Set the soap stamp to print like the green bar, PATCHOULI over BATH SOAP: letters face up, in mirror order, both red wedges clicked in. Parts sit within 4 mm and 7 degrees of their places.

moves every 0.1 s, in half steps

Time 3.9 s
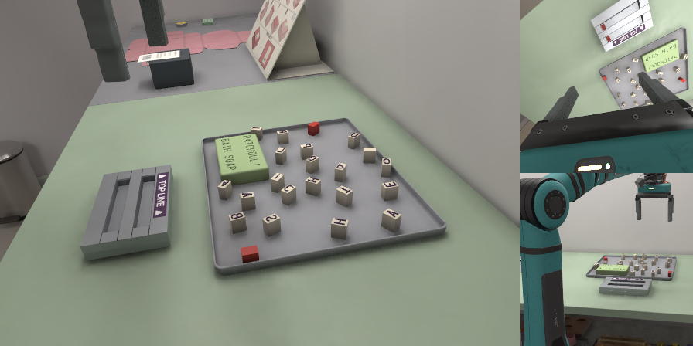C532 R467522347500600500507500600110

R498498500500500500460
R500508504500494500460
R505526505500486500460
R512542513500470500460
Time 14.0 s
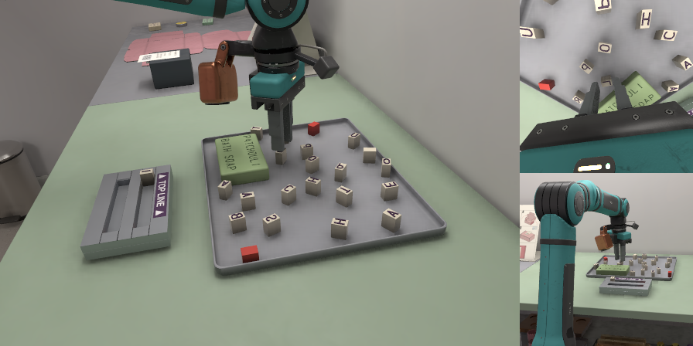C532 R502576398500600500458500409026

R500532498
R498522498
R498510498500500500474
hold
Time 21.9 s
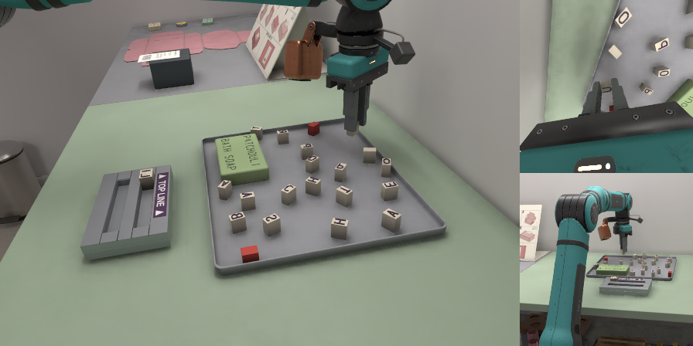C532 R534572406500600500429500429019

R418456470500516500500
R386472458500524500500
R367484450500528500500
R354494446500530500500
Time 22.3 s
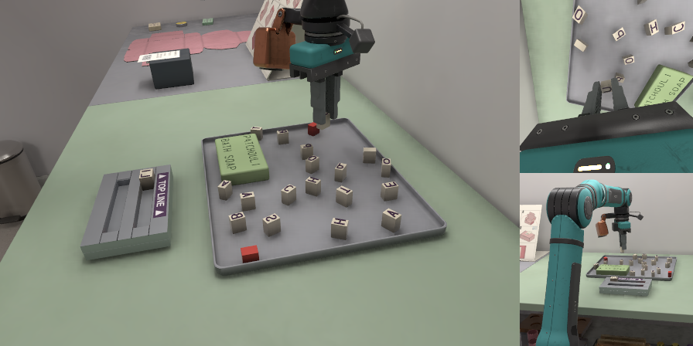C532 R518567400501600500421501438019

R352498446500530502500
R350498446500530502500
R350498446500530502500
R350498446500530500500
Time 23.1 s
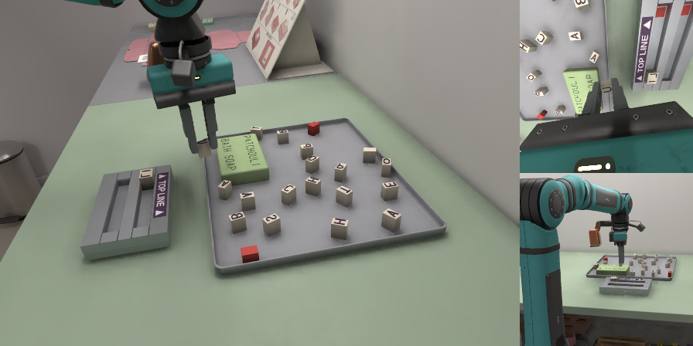C532 R469567382500600500405501469019

R378506457498524500500
R403512466498520500500
R428514475498514500500
R458512485500508502500
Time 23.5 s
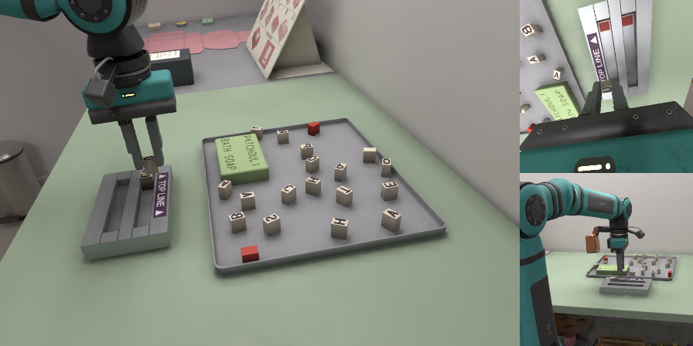C532 R451569375501600500402501481019

R479506493500504502500
hold
R498498500
hold
hold
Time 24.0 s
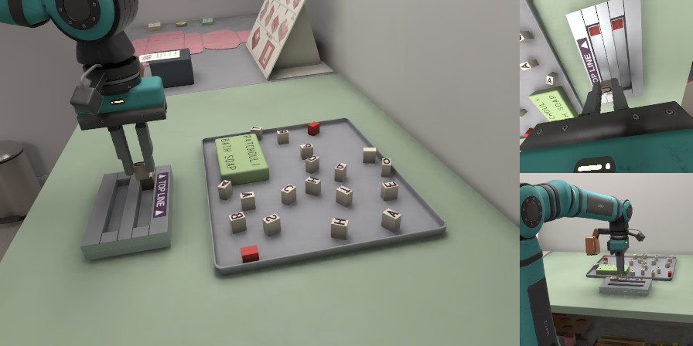C532 R448570374500600500401500483019

R500512502
R500524504
R500532504
R498530502
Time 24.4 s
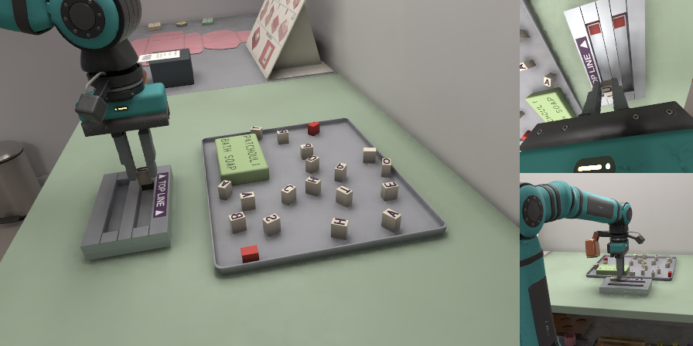C532 R449573375500600500401500483019

R496524502
R496520502
hold
R498506502500500500510
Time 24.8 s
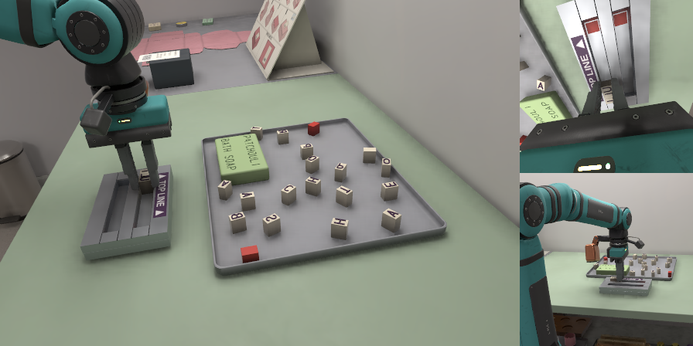C532 R449577375500600500401500483019

R498500500500500500507
R498496500
R498480500
R500466500
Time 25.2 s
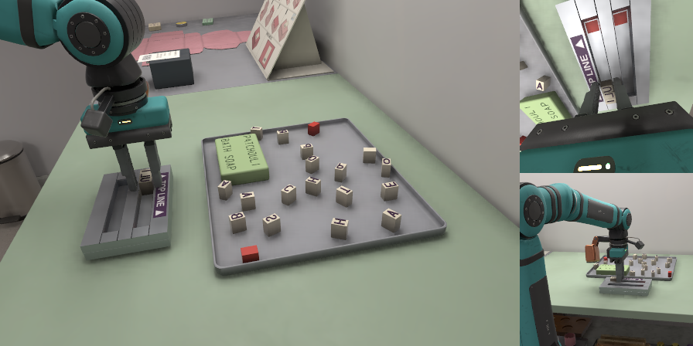C532 R449577375500600500401500483026

R510458503500496500500
R527462507500492500500
R556470511500486500500
R585480516500478500500
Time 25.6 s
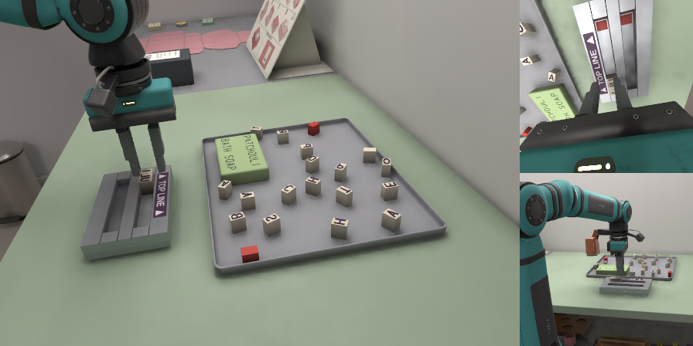C532 R452570376500600500402500479026

R616488522500472500500
R638494527500466498500
R649496530500462498500
R653498529500462498500
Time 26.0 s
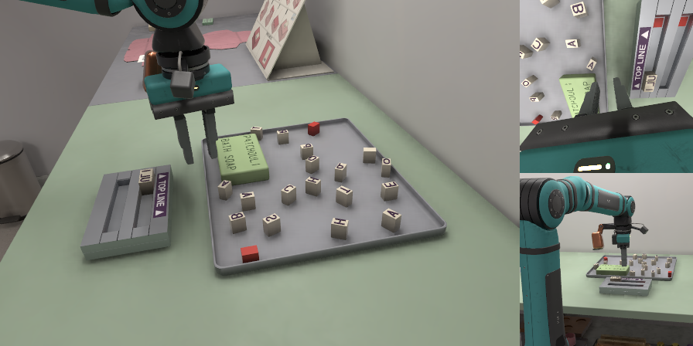C532 R474569380500600500407500462026

R653498529500460500500
R653502531500462500500
R643508529502464500500
R626516525502468498500
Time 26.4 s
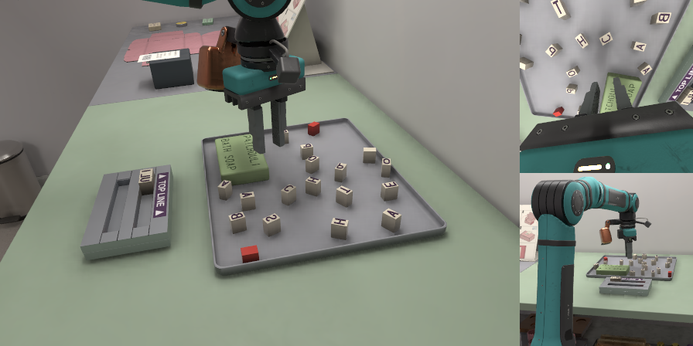C532 R500570385499600500418499442026

R599524518502476498500
R570528513500482498500
R541522509
R519510504500494498500
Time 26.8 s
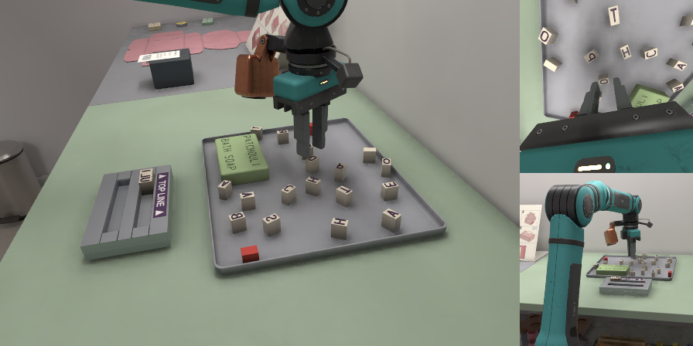C532 R514574388499600500426500433026

hold
hold
hold
R496508500
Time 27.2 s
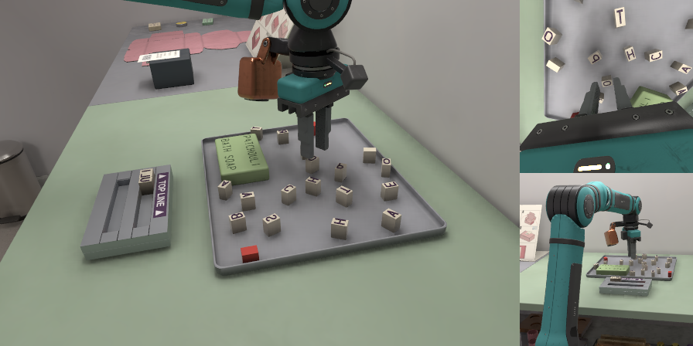C532 R515575388500600500427500432026

R496516500
R496528500
R498530498
R498524498
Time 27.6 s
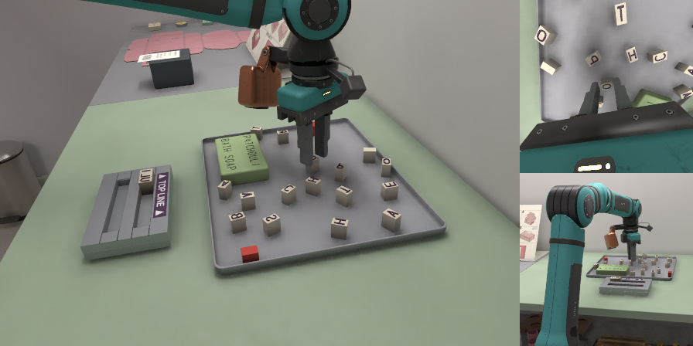C532 R514579389500600500427500432026

R498510498500500500474
hold
R498498500
hold
R498494500
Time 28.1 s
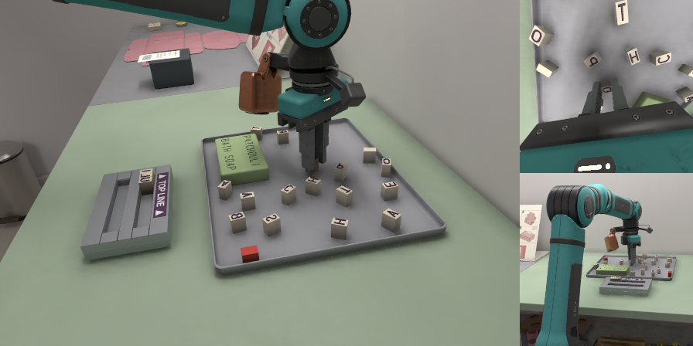C532 R514580388500600500427500432019

R498476500
R496456499
R485438496500502500500
R469432492500506500500
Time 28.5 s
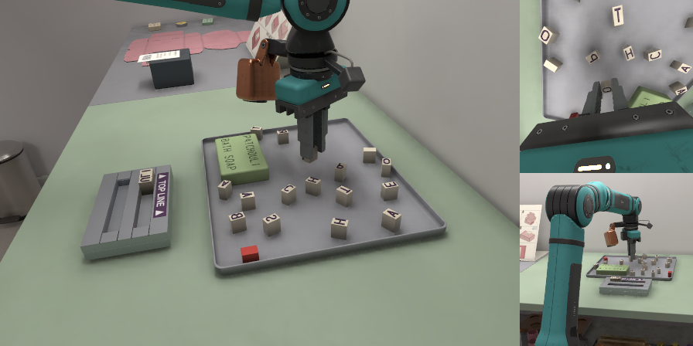C532 R513574388500600500426500432019

R442442485500514500500
R413456479500522500500
R383474470500530500500
R361486465500534500500
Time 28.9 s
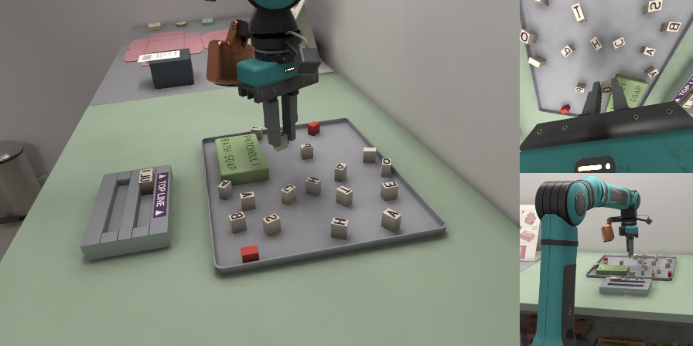C532 R499567384500600500418500443019

R348494460500538500500
R344496459500540500500
R344498459500540502500
R346500461500538502500
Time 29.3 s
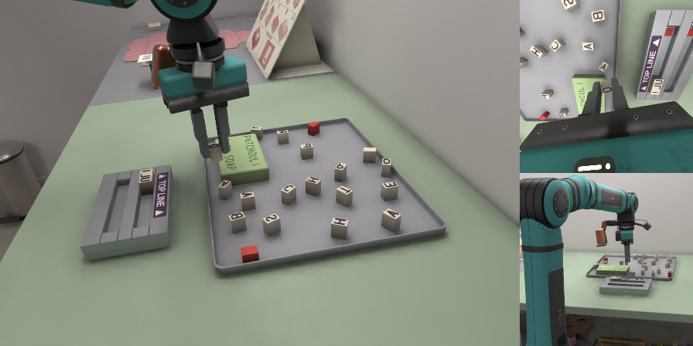C532 R473567377501600500407501463019

R356504463500536502500
R371508470500532500500
R398512474500526500500
R425514481498518502500
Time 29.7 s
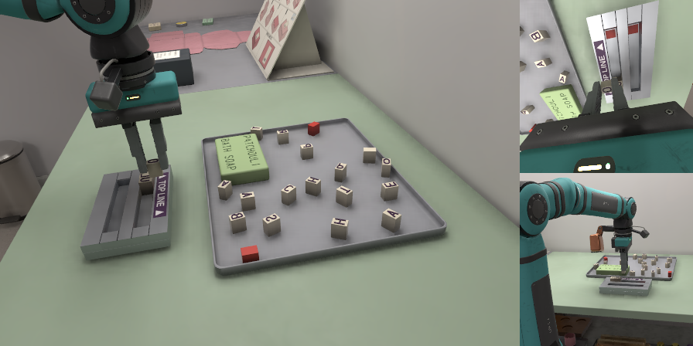C532 R453568372501600500402501480019

R456510489498510502500
hold
R494500499500502500500
hold
R498498500
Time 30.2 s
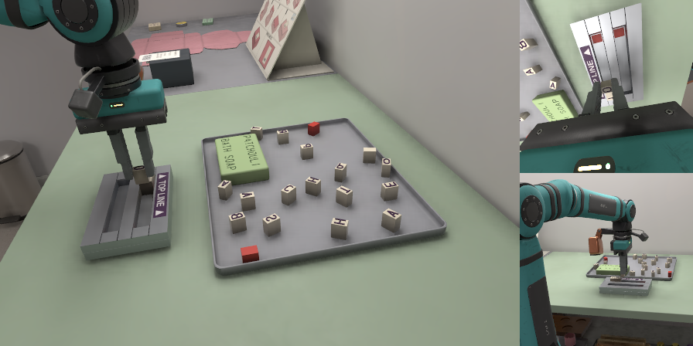C532 R449570371500600500401500483019

hold
R498504500
R498518500
R498528500
R498532502
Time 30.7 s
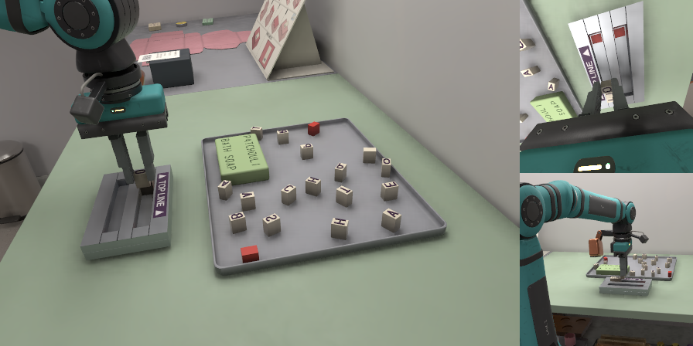C532 R449572371500600500401500483019

R498528502
R499522504
R498516502
R496508502
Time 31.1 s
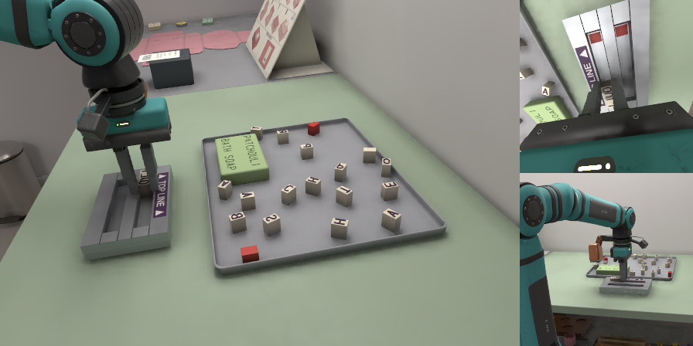C532 R449577372500600500401500483019

R496502500500500500510
R498498500500500500507
R498498500
hold
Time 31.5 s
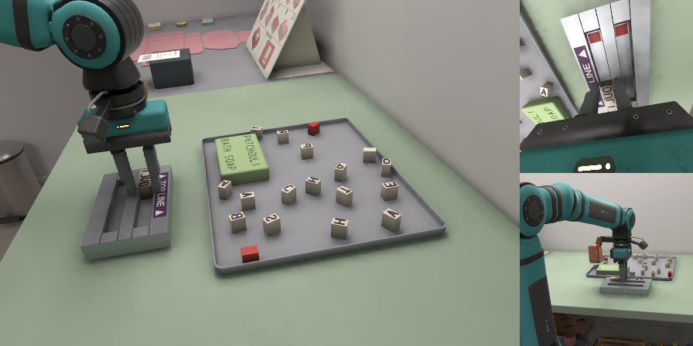C532 R449577372500600500401500483026

R498490500
R498474500
R506460497
R517458494500504500500
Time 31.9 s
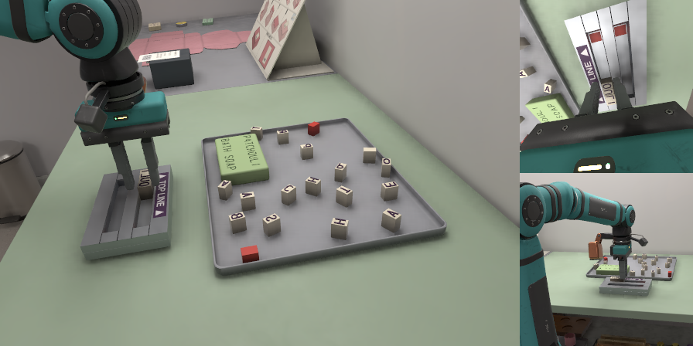C532 R449573372500600500401500483026

R544464484500510500500
R571474473500518500500
R604484461500524500500
R631492449500530500500
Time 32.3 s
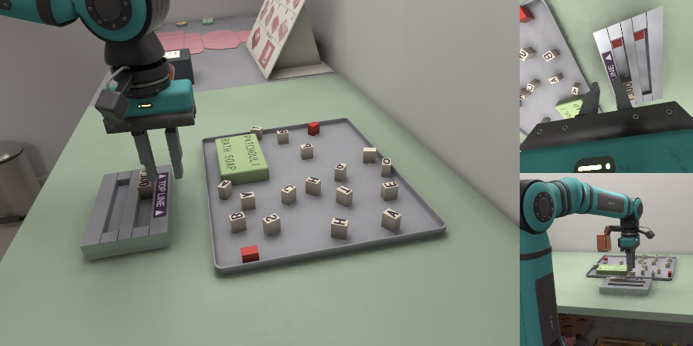C532 R462569367500600500400500494026

R650496443500534500500
R658498438500536498500
R658498440500536498500
R658500440500536498500
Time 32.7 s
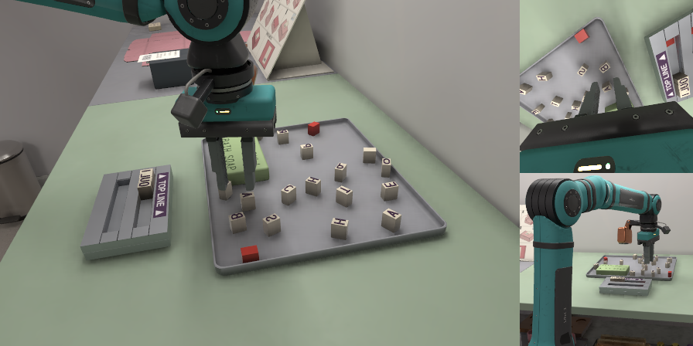C532 R489569357499600501401499514026

R652504443498536498500
R640512446498532498500
R615520455498528498500
R588528465500520498500
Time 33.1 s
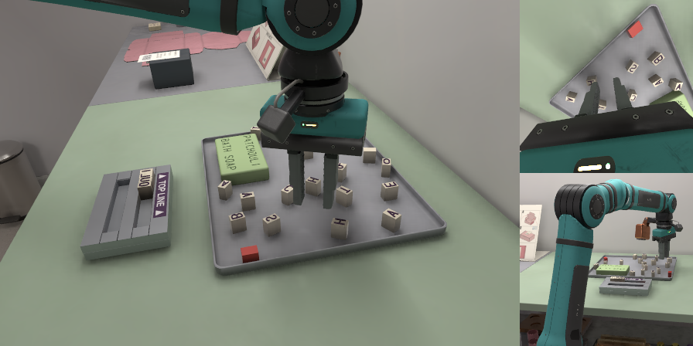C532 R512572349499600500405499532026

R558526479500514498500
R529516488
hold
R500498500
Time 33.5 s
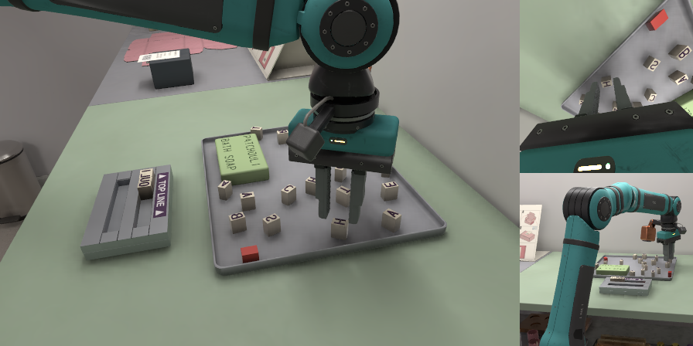C532 R517575346500600500407500537026

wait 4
R498496502
hold
hold
R500506502500498500500
R500516502
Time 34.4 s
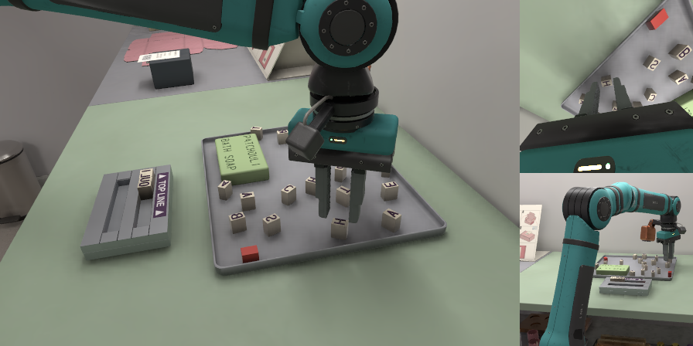C532 R517575347500600500407500536026

R500528502
R498530502
R498522502
R498512502500500500474
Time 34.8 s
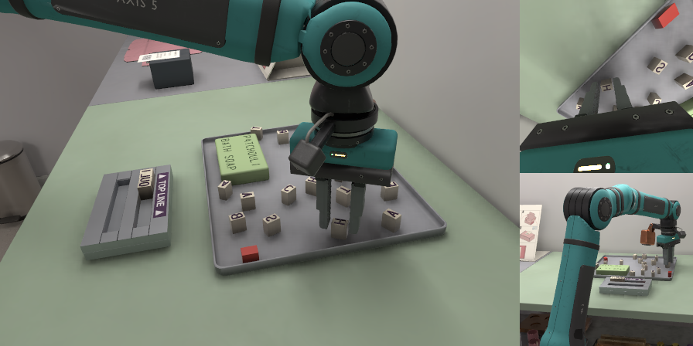C532 R518580347500600500407500536026

hold
R498498500
hold
R498496500
R498478500
R496456500
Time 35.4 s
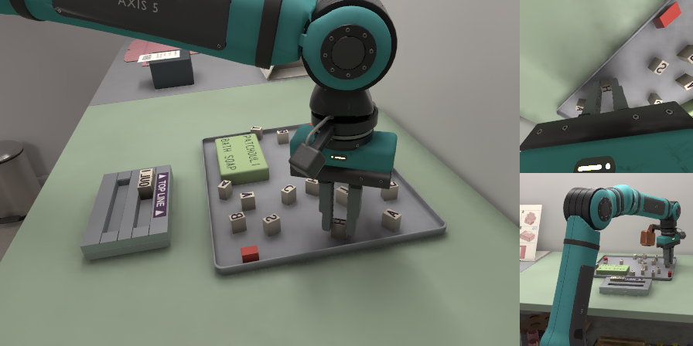C532 R518580347500600500407500536019

R485436506500496500500
R467432510500492500500
R440440520500486500500
R411456529500480500500
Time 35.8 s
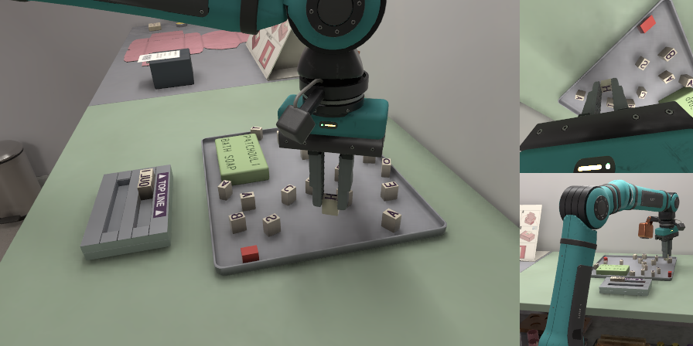C532 R513570348500600500405500532019

R380474539500474500500
R357486546500468500500
R343494550500466500500
R339496550500464500500
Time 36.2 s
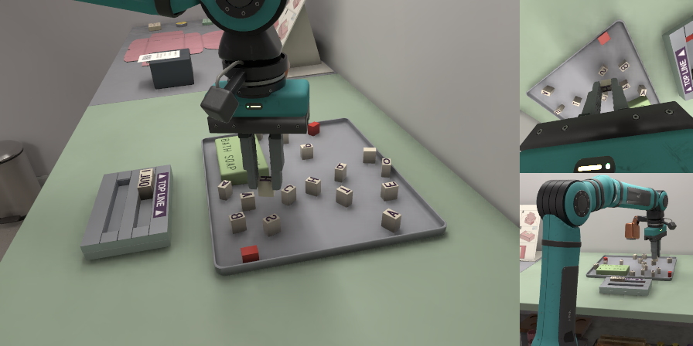C532 R492566355500600500401501515019

R339500552500464502500
R341500552500464502500
R353504549500468502500
R368506541500472502500
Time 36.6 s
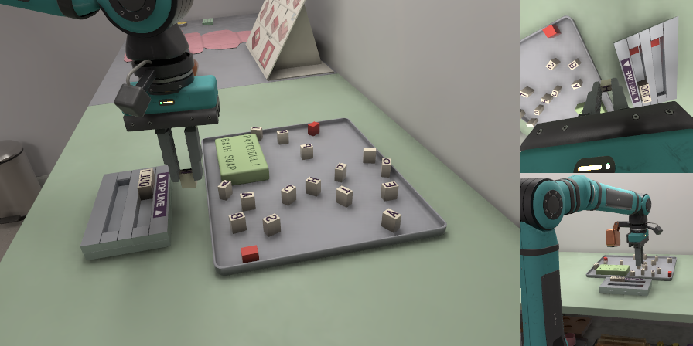C532 R465567363501600500400501495019

R395512533500478502500
R422516524500484502500
R453512514502490502500
hold
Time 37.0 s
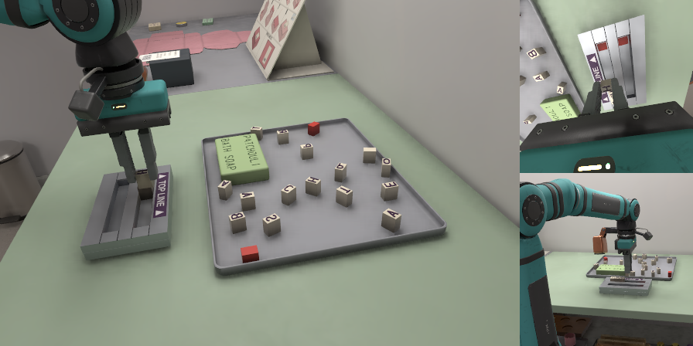C532 R451569368500600500401500484019

hold
R498498500500500500500
hold
hold
R498510502
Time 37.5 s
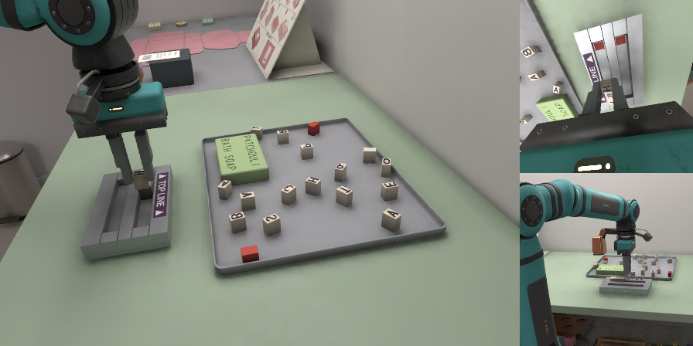C532 R450570368500600500401500483019

R497524504
R497532504
R497530504
R497526504
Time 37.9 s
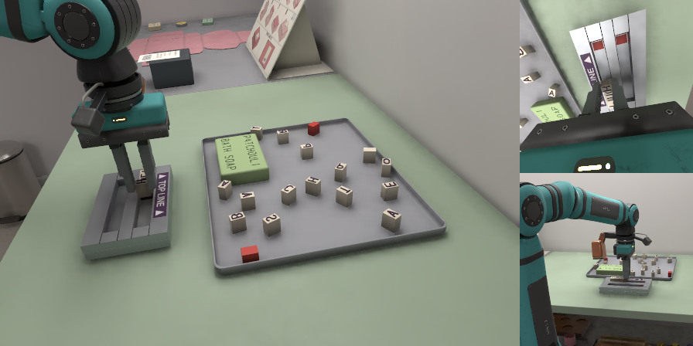C532 R450574369500600500401500483019

R499520504
hold
R498504502500500500510
R498500500500500500507
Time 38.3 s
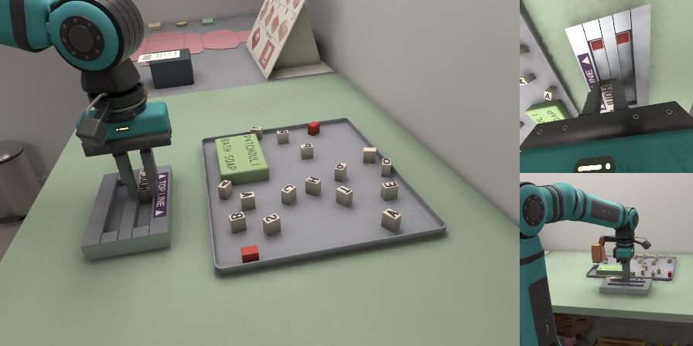C532 R450577369500600500401500483027

hold
hold
R498496500
R498482500
R500466500
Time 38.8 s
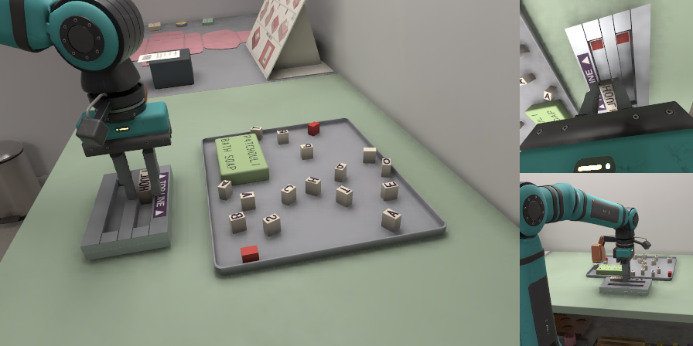C532 R450577369500600500401500483026

R510458501500496498500
R526460501500490498500
R555470501500478500500
R585480500500468500500
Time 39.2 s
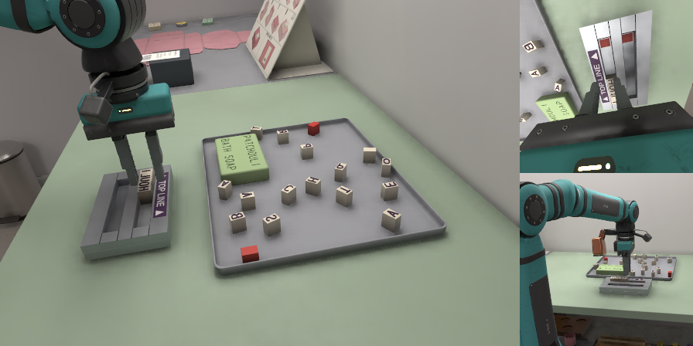C532 R453570369500600500402500478026

R615488500500458500500
R635494499500450500500
R647498500500446500500
R649502500500446500500
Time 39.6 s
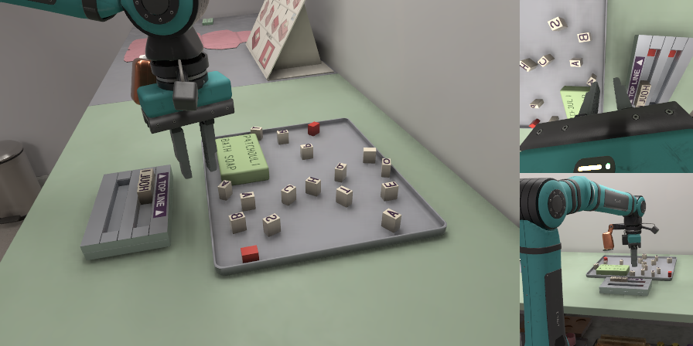C532 R475569369499600500412500453026

R641508499500450498500
R623516499500454498500
R597524500500464498500
R570528499500472498500
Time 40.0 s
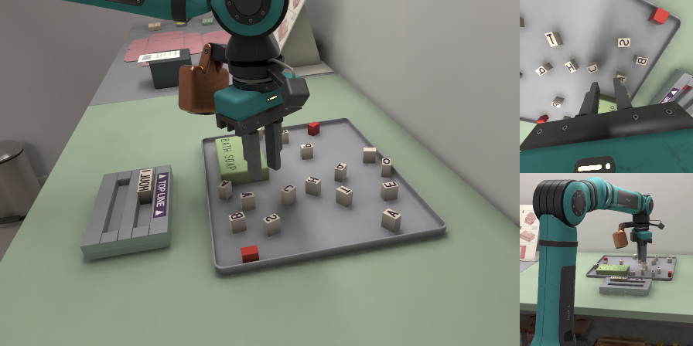C532 R497572369499600500428500431026

R542522499
hold
hold
hold
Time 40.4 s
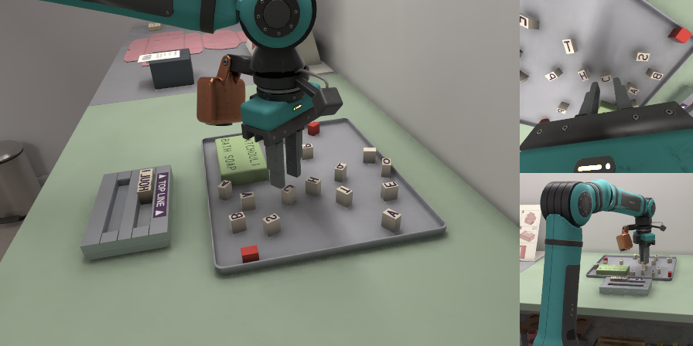C532 R502575369500600500433500426026

R498506500
R498516500
R498528500
R498532500
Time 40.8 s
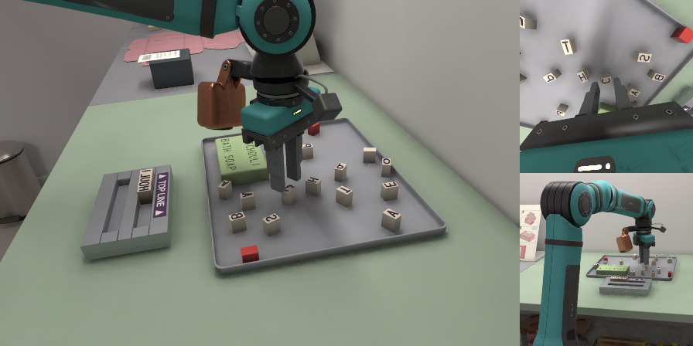C532 R502577369500600500433500426026

R498524500
R498512500500500500474
hold
hold
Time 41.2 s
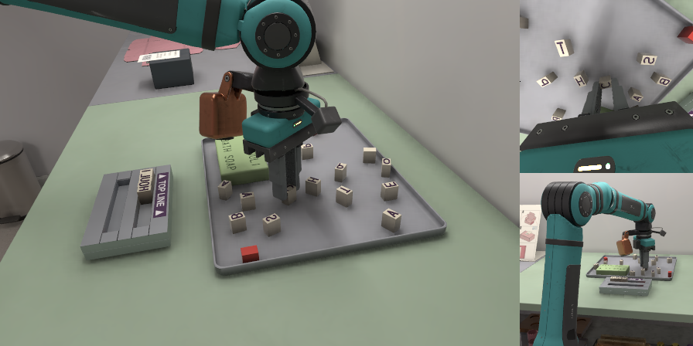C532 R502580369500600500433500426019

hold
R498494500
R498476500
R498454500
R494436499500508500500
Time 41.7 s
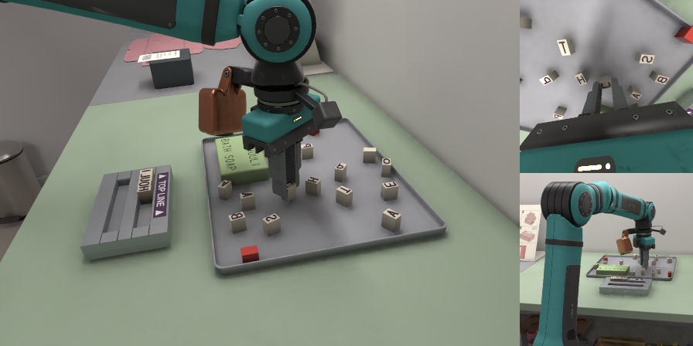C532 R502578369500600500433500426019

R490434499500518500500
R482442498500536500500
R471456498500554500500
R463474497500574500500
